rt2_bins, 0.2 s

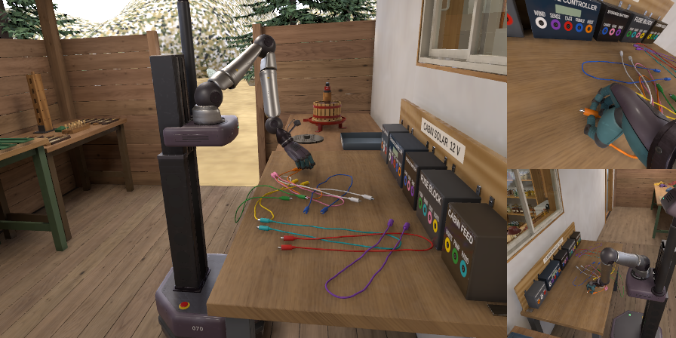R 454 65 809, 25 23 -94, 69 -72 0, 1, tips 17 35 106, 20 57 107, 6 44 68, -10 40 60, -21 39 54. Base. Camera 475 -1415 1309, -16 93 -32, 99 15 -5

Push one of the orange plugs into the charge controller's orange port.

0 161 138 144 128 128 103 255 128 122 131 127 134 132 128 128 126 128 129 127 128 129 127 128 128 128
